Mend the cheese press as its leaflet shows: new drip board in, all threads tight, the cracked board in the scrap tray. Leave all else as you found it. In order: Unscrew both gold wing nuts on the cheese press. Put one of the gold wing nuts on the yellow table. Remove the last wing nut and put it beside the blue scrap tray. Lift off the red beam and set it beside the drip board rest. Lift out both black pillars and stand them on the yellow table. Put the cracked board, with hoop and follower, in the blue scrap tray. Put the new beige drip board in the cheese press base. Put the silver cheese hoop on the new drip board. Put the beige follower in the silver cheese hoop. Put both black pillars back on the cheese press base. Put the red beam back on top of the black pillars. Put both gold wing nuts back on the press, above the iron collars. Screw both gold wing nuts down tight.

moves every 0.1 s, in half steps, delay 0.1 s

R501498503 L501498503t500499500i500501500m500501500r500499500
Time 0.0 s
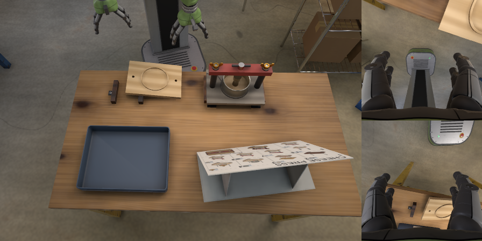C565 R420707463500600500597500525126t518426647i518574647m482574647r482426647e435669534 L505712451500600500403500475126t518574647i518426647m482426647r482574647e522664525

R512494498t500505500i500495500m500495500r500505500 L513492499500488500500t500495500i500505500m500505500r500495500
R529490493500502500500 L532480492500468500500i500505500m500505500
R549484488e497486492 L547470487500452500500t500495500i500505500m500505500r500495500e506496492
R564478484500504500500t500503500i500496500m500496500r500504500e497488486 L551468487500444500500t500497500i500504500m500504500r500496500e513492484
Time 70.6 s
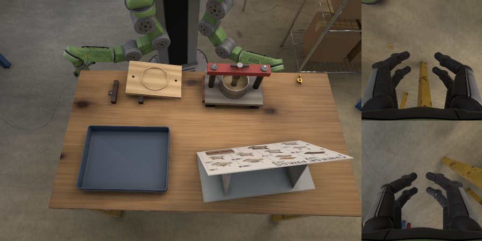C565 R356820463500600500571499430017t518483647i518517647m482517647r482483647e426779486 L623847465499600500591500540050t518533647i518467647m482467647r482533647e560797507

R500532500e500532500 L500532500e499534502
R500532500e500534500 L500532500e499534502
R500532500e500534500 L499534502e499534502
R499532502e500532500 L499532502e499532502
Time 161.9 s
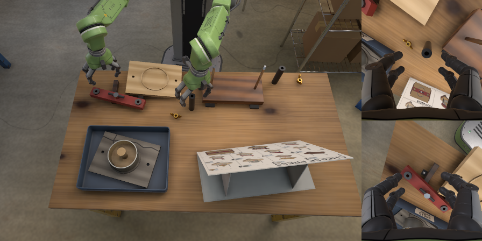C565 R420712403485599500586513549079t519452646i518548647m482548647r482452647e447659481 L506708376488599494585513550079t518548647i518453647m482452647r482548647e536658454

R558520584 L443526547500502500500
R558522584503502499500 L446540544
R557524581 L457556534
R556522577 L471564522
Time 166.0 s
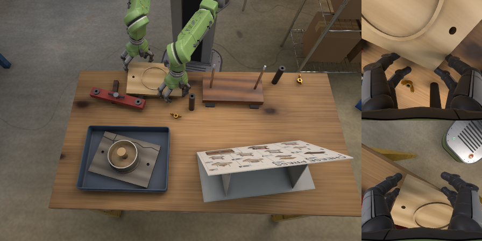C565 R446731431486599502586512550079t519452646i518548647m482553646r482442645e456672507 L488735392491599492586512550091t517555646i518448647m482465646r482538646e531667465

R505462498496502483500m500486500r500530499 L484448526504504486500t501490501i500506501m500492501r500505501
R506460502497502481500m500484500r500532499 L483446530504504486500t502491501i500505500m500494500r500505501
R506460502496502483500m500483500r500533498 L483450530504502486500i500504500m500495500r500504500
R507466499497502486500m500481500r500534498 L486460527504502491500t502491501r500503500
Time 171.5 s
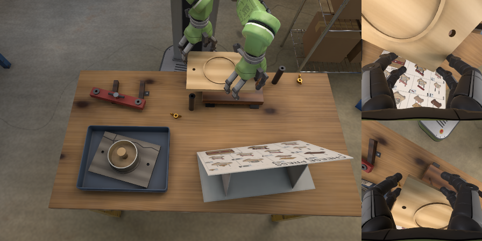C565 R511688409499600502589500546079t519452646i518548647m482550647r482445646e480644477 L552686368504600491589500546097t517557646i518444646m482461646r482539647e552648448

Lt502484500i500517500m500500501r500498499
Lt502487501i500514501m500494501r500502500
L484502517t502488501i500512501m500492501r500503501
Lt502489501i500510501m500493500r500504501
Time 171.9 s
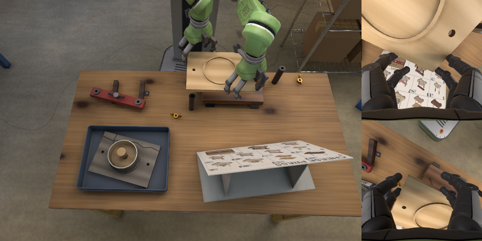C565 R511689409499600502589500546079t519452646i518548647m482550647r482445646e480644477 L552686368504600491589500546097t517557646i518443646m482463647r482539646e552648448

Lm500494500r500504500
R506486492 Lt501490501i500509501m500495500r500504500
R515486496 L494504519m500497500
R529488504 L506506527t501487501i500513501m500502500r500498500
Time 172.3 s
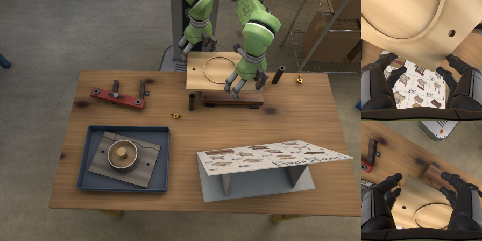C565 R511689409499600502589500546079t519452646i518548647m482550647r482445646e480644477 L553686369504600491589500546098t517557646i518443646m482456647r482544647e552648448

R546488513496504498500 L524508536t502482500i500519500m500509499r500491499
R559488521498504499500 L538508543505506504500t502478499i500525499m500515498r500485498
R567486522 L546508546507504505500t502479500i500523500m500511499r500489499
R567486522 L546510546t501483500i500519500m500502500r500496500
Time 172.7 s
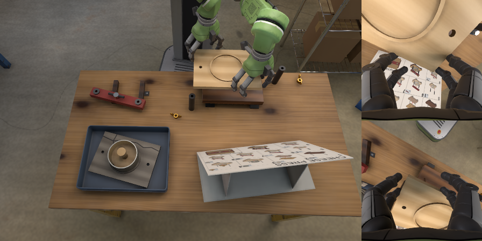C565 R521689414498600503589501546079t519452646i518548647m482550647r482445646e485644478 L562687373504600492589501546097t517556646i518443646m482466646r482538646e557650452

R556488517497504497500 L535510541t501486500i500515500m500494501r500501500
R542488509 L520508535506506502500t501488500i500513500m500491501r500503500
R526486500e512498492 L504504526t502489501i500511501m500491501r500504500e506492511
L492504518i500510501m500493500r500505500
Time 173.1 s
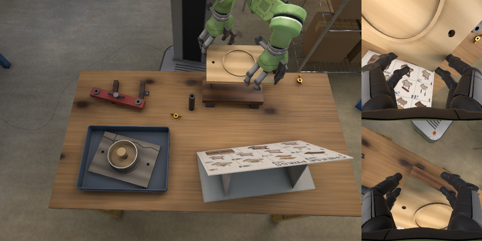C565 R531690419498600504589500546079t519452646i518548647m482550647r482445646e489644479 L572688378504600493589500546098t517557646i518443646m482461647r482540646e560651456

Lt502490501m500495500
R504486491496504498500 Li500509501r500504500
Lr500502500
Lt501487501i500513501m500503500r500497500
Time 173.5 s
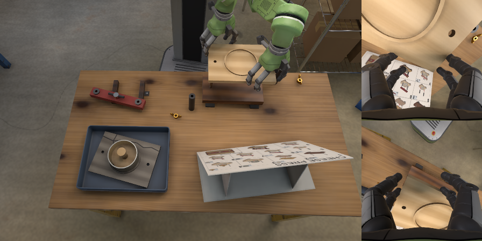C565 R531690419498600504589500546079t519452646i518548647m482550647r482445646e489644479 L572688378504600493589500546098t517557646i518443646m482456647r482544646e561650456

Lt501484501i500517501m500507500r500492500
Lt501481500i500520500m500510499r500489499
Lt502483501i500517501m500506500r500494500
R503486488 L484506513t502485500i500515500m500499500r500499500
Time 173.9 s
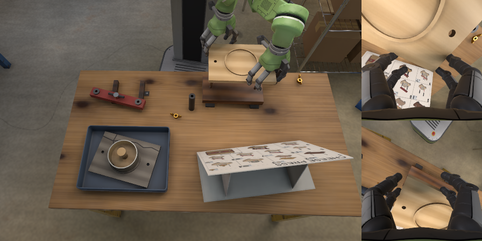C565 R531690419498600504589500546079t519452646i518548647m482550647r482445646e489644479 L572688378504600493589500546097t517557646i518443646m482463646r482539646e561650456

R503486488497504497500 L484508513505504504500t502487501i500512501m500495501r500503501
R503494488 L484516513t502488500i500511500m500494500r500504500
R505504489496504498500 L484524513t502489501i500510501m500494500r500504500
R505504489 L483522514i500509501r500504500
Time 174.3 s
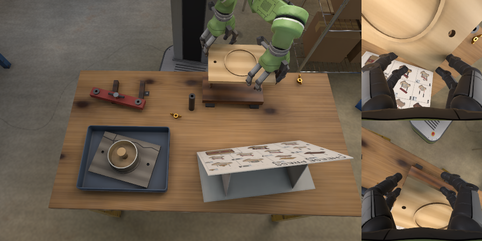C565 R531691419498600505589499546079t519452646i518548647m482550647r482445646e489645479 L572690378503600494588500547098t517557646i518443646m482459647r482541647e561651455

Lt502490501i500508501m500496500r500503500
L485504515t502488501i500510501m500499500r500501500
Lt502484501i500515501m500506500r500494500
R505486489 Lt501480500i500521500m500512499r500488499
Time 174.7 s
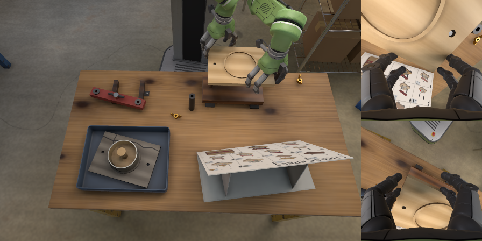C565 R531693419498600505589500546079t519452646i518548647m482550647r482445646e489645479 L572692378503600494589500546098t517558646i518443646m482455647r482544647e561652456

R505502489e503496493 L486520513t501479500i500523500m500513499r500487499
R505524489 L486544513t501481500i500520500m500506499r500494499
R505548489 L483566514t502485501i500516501m500497501r500499500
R505564489 L483582514t502487501i500514501m500492501r500503500
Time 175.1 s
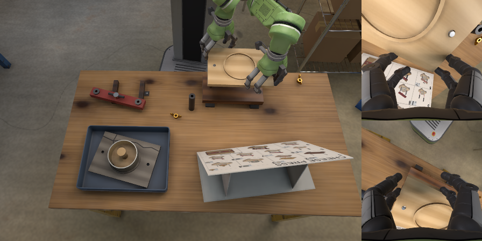C565 R531698419498600505589500546079t519452646i518548647m482550647r482445646e489648479 L572697378503600494588500547097t517556646i518443646m482467646r482538646e560656457

R505574489 L485594515t502488501i500512501m500491501r500504501
R505576489 L485596515t502489501i500510501m500493500r500505500
R505572489 L487592516t502489501m500495500r500504500
R505568489 L487586516t502490501i500509501m500496500r500504500
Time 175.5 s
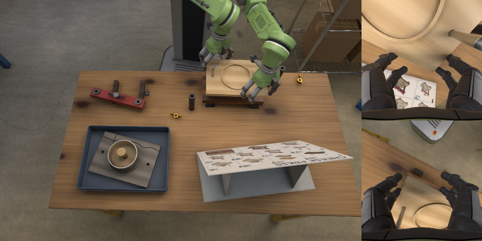C565 R531717419497600506589500546079t519452646i518548647m482549647r482445646e488655480 L572716378503600495589500546098t517557646i518443646m482458647r482542647e560662458

R506552487 L487572516t501488501i500511501m500499500r500501500
R507534488 L487552516t501485501i500516501m500505500r500495500
R508510486 L486532518t501481500i500521500m500511499r500488499
R508494486m500464492 L486516518t501478500i500524500m500513499r500486499
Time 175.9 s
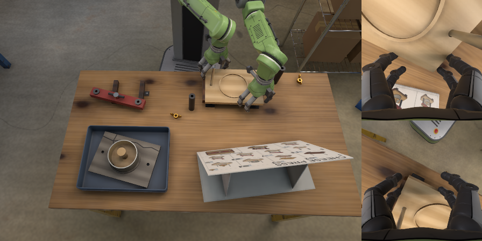C565 R531730420497600505589500546079t519452646i518548647m482545647r482447646e488658480 L572729378503600494589500546098t517557646i518444647m482458647r482542647e560664459

R508492486495502496500 Lt502481500i500521500m500507499r500493499
Rm500465492 Lt502484500i500517500m500498500r500499499
Rt500498500i500502500m500468494r500543494 L486510518506504502500t502487501i500513501m500494501r500501500
R502492490t500492500i500508500m500474497r500539496 L490508513t501494500i500506500m500498500
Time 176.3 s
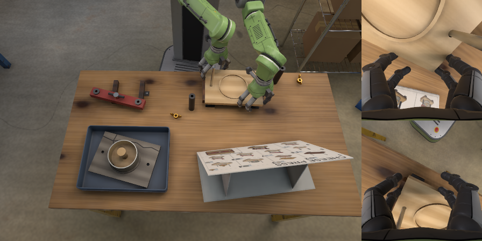C565 R531730420497600504589500546079t519452646i518548647m482545647r482447646e488658480 L572729378503600494589500546097t517557646i518443646m482465646r482538646e560664458

R494490498t500487500i500513500m500481500r500533499 L496508505t499500500i500501500m500503499r500499500
R489492506t500483500i500517500m500490503r500526503 L505508498t499501500i500499500m500503499r500500501
R484492513t500486501i500517500m500499506r500516506 L514504488t500501500i500498500m500501500r500501500
R484494517t500490500m500507504r500507505 L517498486t500502500m500498500r500503500
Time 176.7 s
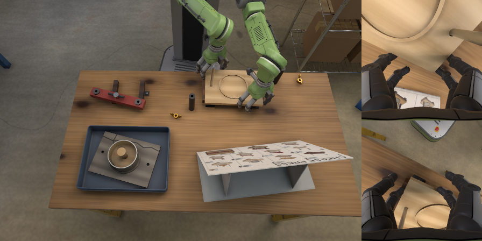C565 R529729421498600503589500545110t519436647i518563647m482542649r482456649e486660483 L573730377502600496589500545100t516558646i518442646m482466646r482539647e561662455

R488494517t500494499m500514502r500498503 L514494488t500502500
R493482512t500497500m500522497r500489501 L509476493t501499501i500501501m500494501r500505500
R495460507m500521495r500482499 L503454499t501494501i500503501m500489501r500509500
R478450501m500516495r500476495 L498452504t501492501i500504501m500487501
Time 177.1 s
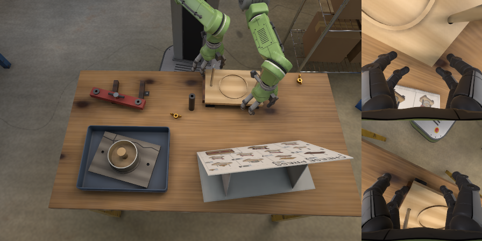C565 R527726423499600503589500545126t519428647i518571647m482559651r482453654e484661485 L576727374502600496589500545101t517559646i518441646m482462646r482543647e562660454

R451460498t500501500r500480494 L496466505t501493500i500505500m500490500
R424474494500502500500m500504498r500486495 L499476506i500505500
R404484489r500493497 L500478504i500505500
R394490489502504501500 L505478504i500504500
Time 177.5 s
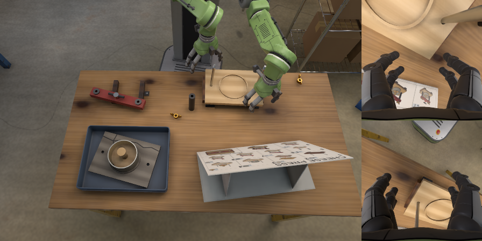C565 R515718422500600502590499544126t519429647i518571647m482570647r482431648e476662488 L576721375502600496590500545088t518551647i518447647m482451647r482549647e562660454

R391492490r500498499 L506480507
R389494489499504502500 L506480511
R389496489 L506480511
R391496490499502502500 L508480512
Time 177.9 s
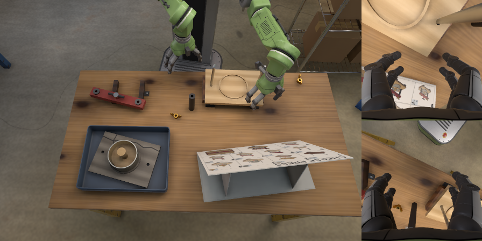C565 R492717419500600502591499542126t519429647i518571647m482571647r482429647e467664491 L577717376502600496590500545085t518550646i518450647m482450647r482549647e563659455

R391496490499504502500 L508482512
R390496487499504502500 L510484513
R390494487500504500500 L512484514
R389496489500504500500 L512486514
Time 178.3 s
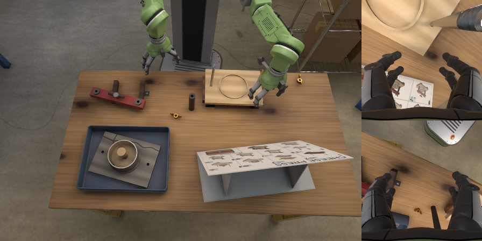C565 R469716417500600502592499540126t519429647i518571647m482571647r482429647e459663492 L580713378502600496590500545084t518550646i518450647m482450647r482550647e564659457

R391496490499504502500 L511488516
R392494488499504502500 L513486516
R392494488499504502500 L513488516
R392494488499504502500 L513490516
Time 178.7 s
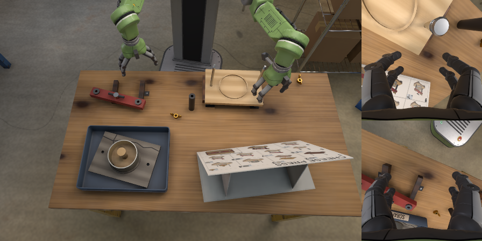C565 R445715415501600502593499537126t519429647i518571647m482571647r482429647e452662489 L582711381502600496590500545084t518550646i518450647m482450647r482550647e565660459

R394494489497504501500 L511490516
R393496491497504501500 L510492513
R391496490 L510492513
R392494488499504502500 L510494513
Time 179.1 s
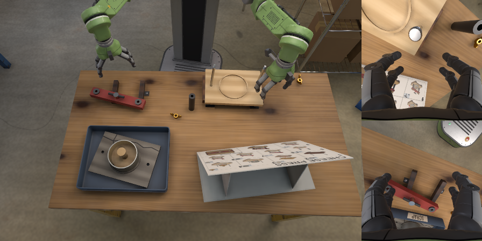C565 R422714412501600501594499534126t519429647i518571647m482571647r482429647e443659484 L585709384502600496590500545084t518550646i518450647m482450647r482550647e566660461

R394492489 L510494511
R394494489499504502500 L509494510
R394494489 L507494509
R408494491497502501500 L505496509
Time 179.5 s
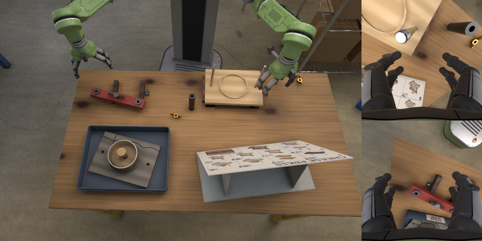C565 R399714410501600501595499532126t519429647i518571647m482571647r482429647e432653477 L587708386502600496590500545084t518550646i518450647m482450647r482550647e566660462

R427494492 L504496506
R455496498 L504498506
hold
hold
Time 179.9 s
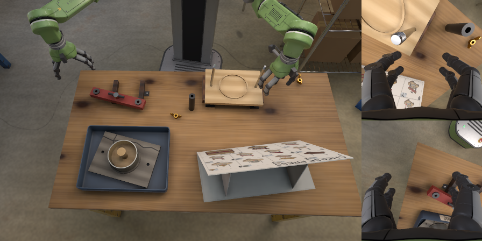C565 R385713409501600500595499532126t519429647i518571647m482571647r482429647e425650474 L588708386502600496589500545084t518550646i518450647m482450647r482550647e566660462

L501498503
R502498501
B503500504
B510498513
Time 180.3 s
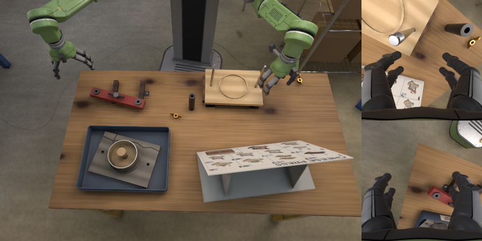C565 R385713408500600500595500532126t519429647i518571647m482571647r482429647e426650474 L588708387502600496589500545084t518550646i518450647m482450647r482550647e567660462

B520497526
B530496538
B538496547
B543495553
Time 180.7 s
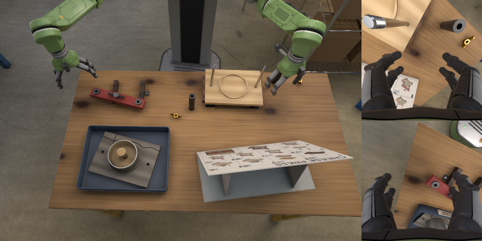C565 R394712389501600500592500540126t519429647i518571647m482571647r482429647e429650454 L598707386503600496585500552084t518550646i518450647m482450647r482550647e570660457

B547495559
B549495561
B548496560
B544496557
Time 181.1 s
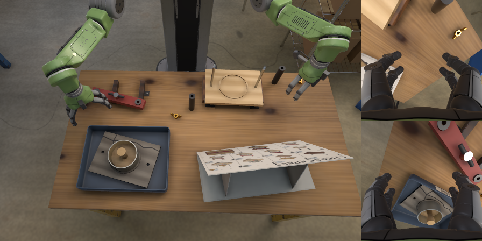C565 R413713355501600500584499554126t519429647i518571647m482571647r482429647e437650429 L615708382503600497576499565084t518550646i518450647m482450647r482550647e576660451

B540496551
B534496543
B525497532
B516498521
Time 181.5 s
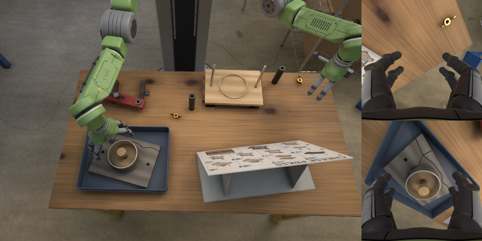C565 R440713323500600501574499567126t519429647i518571647m482571647r482429647e451650399 L635708384504600497564500577084t518550646i518450647m482450647r482550647e585660445

hold
hold
hold
hold
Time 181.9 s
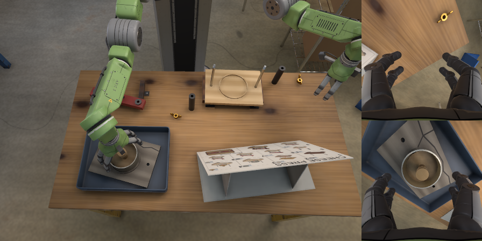C565 R444713320500600500573500569126t519429647i518571647m482571647r482429647e453650397 L637708385504600497562500578084t518550646i518450647m482450647r482550647e586660445

hold
hold
hold
hold
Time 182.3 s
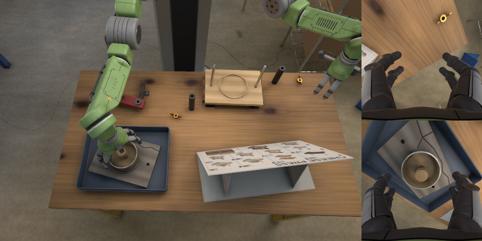C565 R444713320500600500573499569126t519429647i518571647m482571647r482429647e453650396 L637708385504600497562500578084t518550646i518450647m482450647r482550647e586660444

hold
hold
hold
hold
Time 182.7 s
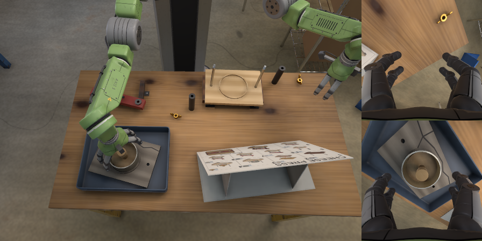C565 R444713320500600500573500569126t519429647i518571647m482571647r482429647e453650396 L637707385504600497562500578084t518550646i518450647m482450647r482550647e586660444

hold
hold
hold
R494516508500502500500
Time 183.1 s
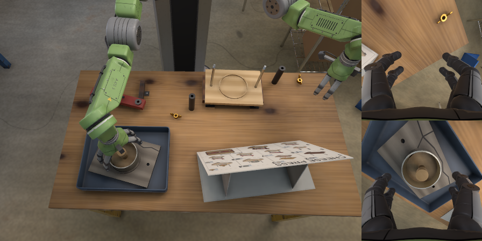C565 R444713319500600500573499569126t519429647i518571647m482571647r482429647e453650396 L637708385504600497562500578084t518550646i518450647m482450647r482550647e586660444

R488538512
R489558510498502499500
R496564505
R499554502
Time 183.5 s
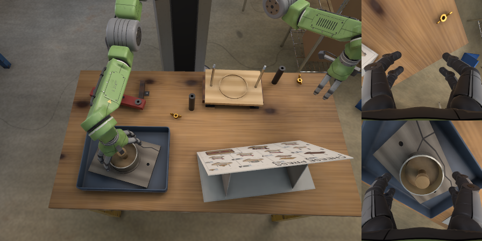C565 R442722321501600500574499568126t519429647i518571647m482571647r482429647e452654397 L637708385504600497562500578084t518550646i518450647m482450647r482550647e586660444

R502536501
R501518503
hold
hold
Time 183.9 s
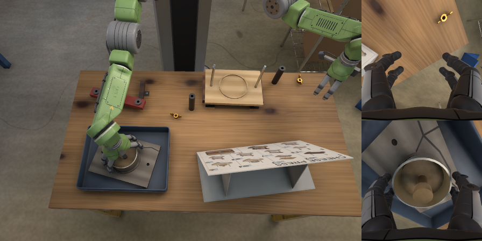C565 R442730321501600500574500568126t519429647i518571647m482571647r482429647e452655397 L637708385504600497562500578084t518550646i518450647m482450647r482550647e586660444

hold
hold
hold
R500498500
